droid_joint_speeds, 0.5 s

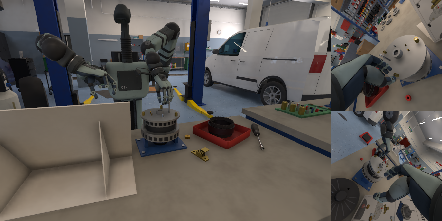R joints 135 35 43 77 8 -62 -83, 552 -140 241, 3 21 -98, 11 97 22, 53, tips 13 7 104, 20 72 105, 6 72 106, -8 34 55. L joints 150 8 47 109 57 -12 20, 505 95 179, 0 -1 -100, -95 -32 0, 18, tips 12 -24 105, 18 -54 105, 3 -55 105, -11 -55 102. Torso joints 621. Base. Camera 1192 -116 384, -90 30 -33, 31 95 1

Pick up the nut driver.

[-0.01, 0.00, 0.00, 0.00, 0.00, 0.00, 0.00, 0.34, 0.000, 0.000, 0.000, 0.000, 0.000, 0.000, 0.000, 0.000, 0.000, 0.000, 0.000, 0.000, 0.02, 0.40, -0.32, 0.00, 0.02, 0.12, -0.30, 0.36, -0.001, 0.034, 0.000, 0.000, -0.035, 0.000, 0.000, -0.036, 0.000, 0.000, -0.035, 0.000, 0.003, 0.000, 0.000, 0.000]
